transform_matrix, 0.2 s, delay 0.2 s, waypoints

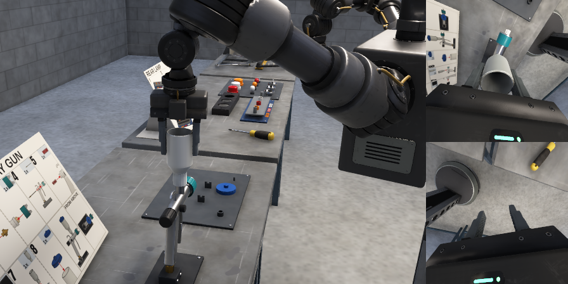R 379 -391 246, 0 0 -100, 73 -68 0, 52. L 416 370 271, 0 0 -100, -89 -46 0, 54. Base. Camera -68 1100 624, 45 -82 -36, -87 -49 2
right matrix: 0.683 0.730 0.000 0.379 0.730 -0.683 0.001 -0.391 0.001 -0.001 -1.000 0.246; gripper: 0.052
left matrix: 0.463 -0.886 0.003 0.416 -0.886 -0.463 0.002 0.370 0.000 -0.003 -1.000 0.271; gripper: 0.054
base: 0.000 0.000 0.000

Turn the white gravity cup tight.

right matrix: 0.684 0.730 -0.004 0.379 0.730 -0.683 0.006 -0.391 0.002 -0.007 -1.000 0.246
left matrix: 0.461 -0.887 0.004 0.416 -0.887 -0.461 0.002 0.371 0.000 -0.004 -1.000 0.272; gripper: 0.046
